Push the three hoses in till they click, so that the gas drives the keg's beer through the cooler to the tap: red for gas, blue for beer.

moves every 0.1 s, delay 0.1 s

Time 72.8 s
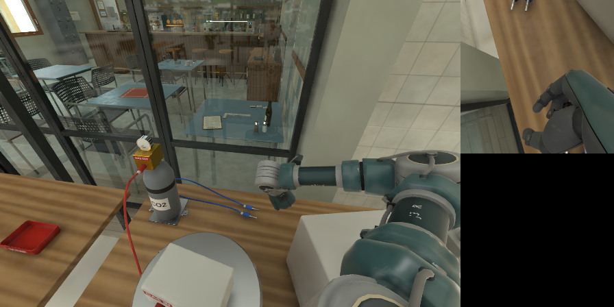C536 R546637380506562578560561448014t515526624i515567625m506544574r490540566l479539560e592561316 E456536

R470510503491518498500
R471507502491518499500
R472506501490518499500
R473504501490517499500
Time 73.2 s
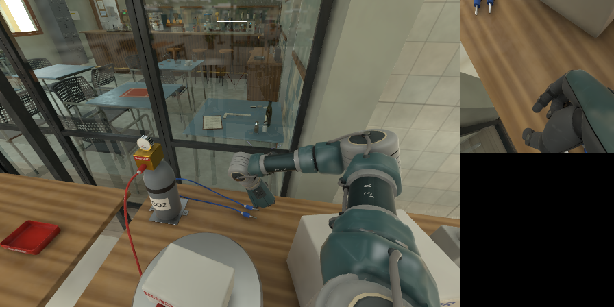C536 R534642380530572563542550424014t515526624i515567625m506544574r490540566l479539560e568560334 E456536

R473503501490517500500
R475503500490517500500
R476502499490517501500
R477501498490517501500
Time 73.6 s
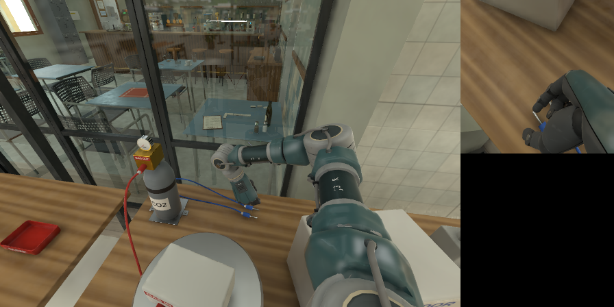C536 R525644380542578546524538411014t515526624i515567625m506544574r490540566l479539560e556561339 E456536

R477501498490517501500
R479501498489516501500
R480501497489516502500
R483502496490515502500
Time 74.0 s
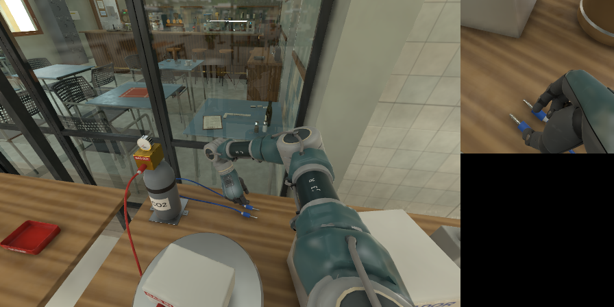C536 R515645379550585518498522402014t515526624i515567625m506544574r490540566l479539560e539566343 E456536

R486503496491514502500
R491505496493511502500
R495506497495508501500
R498504498
